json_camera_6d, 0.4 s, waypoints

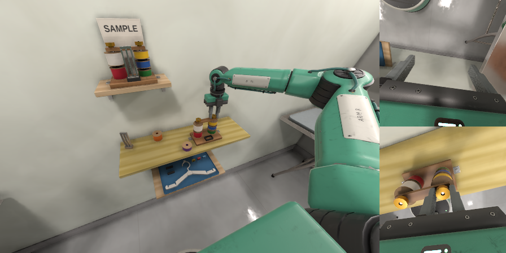R 130 -61 689, 0 78 63, 96 -17 21, 27. L -520 234 243, 0 78 62, -93 23 -29, 110. Base. Head -21 38. Camera 510, 0 -78 -62
{"right": {"position": [0.130, -0.061, 0.689], "rotation": [-0.271, -0.603, 0.750, 0.962, -0.167, 0.214], "gripper": 0.027}, "left": {"position": [-0.520, 0.234, 0.243], "rotation": [0.364, 0.578, -0.731, -0.932, 0.225, -0.286], "gripper": 0.110}, "base": [0.000, 0.000, 0.000], "head": [-0.372, 0.668]}

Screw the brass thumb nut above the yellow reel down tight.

{"right": {"position": [0.130, -0.059, 0.688], "rotation": [0.547, -0.515, 0.660, 0.837, 0.346, -0.424], "gripper": 0.021}, "left": {"position": [-0.520, 0.234, 0.242], "rotation": [0.364, 0.579, -0.730, -0.932, 0.225, -0.286], "gripper": 0.110}, "base": [0.000, 0.000, 0.000], "head": [-0.371, 0.667]}
